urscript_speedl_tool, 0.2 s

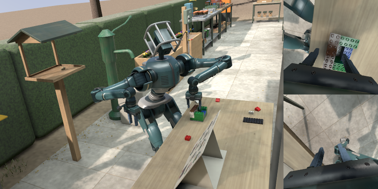R -133 780 1450, 1 100 -1, -68 1 73, 46. L 305 833 1706, 4 99 9, 89 1 -45, 75. Base. Camera 917, -4 38 93, 99 10 0

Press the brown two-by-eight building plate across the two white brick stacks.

speedl(in_tool([0.000, 0.000, 0.000, 0.00, 0.00, 0.00]), a=5) # right
rq_move(149) # right
speedl(in_tool([0.001, 0.002, -0.056, -0.04, 0.00, 0.00]), a=5) # left
rq_move(1) # left
set_base([0.000, 0.000, 0.00])
